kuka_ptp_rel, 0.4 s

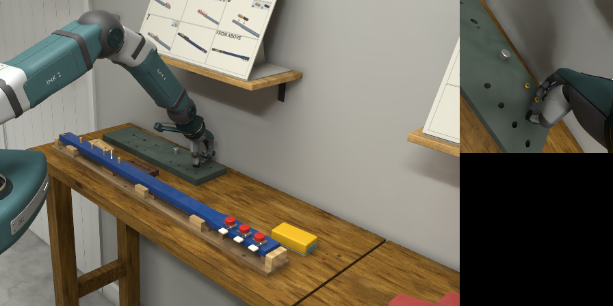R joints -56 62 74 5 -8, 453 591 886, 9 -1 -100, 47 88 3, 7, tips 17 31 106, 18 63 108, 6 43 74. Torso joints 709. Base. Camera 486 -856 1547, 3 92 -39, 100 -1 5

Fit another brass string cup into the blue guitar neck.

GRIP(0.9)
SET_thumb({thumb_x 0.0, thumb_y -1.6, thumb_z 0.0})
SET_index({index_x 0.3, index_y -4.0, index_z 0.0})
